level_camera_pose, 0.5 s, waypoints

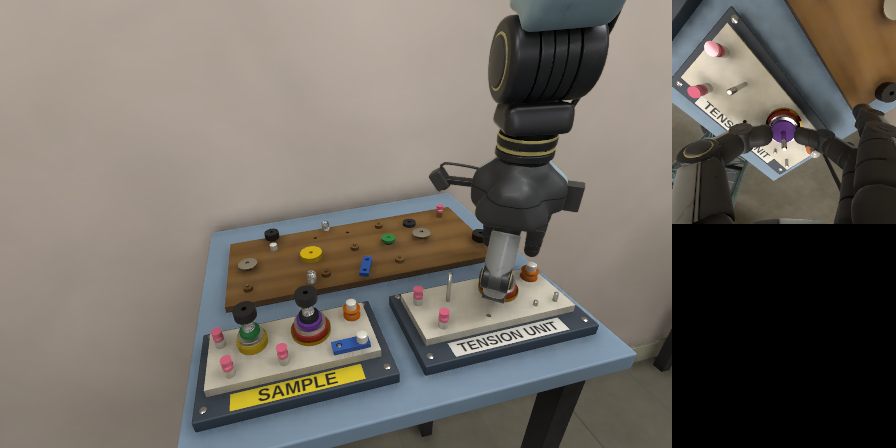R 200 331 398, 1 100 3, 50 -3 86, 25, tips 0 -26 158, 30 98 175, 0 22 160, -30 96 176. Base. Camera 382, -4 50 87, 100 8 0
R550583349501600503550497586025t500500500i500500500m500500500r500500500 B500500500

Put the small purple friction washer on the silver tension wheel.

R550579349501600503550497586036t500494501i500506497m500505500r500507497
